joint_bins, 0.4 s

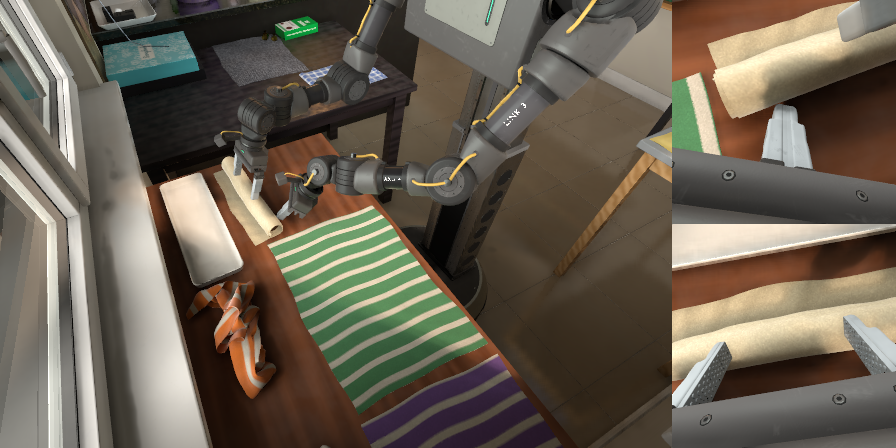R joints 22 2 -7 79 -17 -79 21, 613 -214 871, 34 2 -94, 5 -100 0, 110. L joints 32 -2 -66 63 -7 -47 47, 563 -90 826, 54 -31 -78, -50 -86 0, 0. Torso joints 901. Camera 783 602 1606, -32 -57 -76, -86 51 -1

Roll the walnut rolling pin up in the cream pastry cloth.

116 129 129 143 127 126 129 255 128 128 128 128 128 128 128 1 128
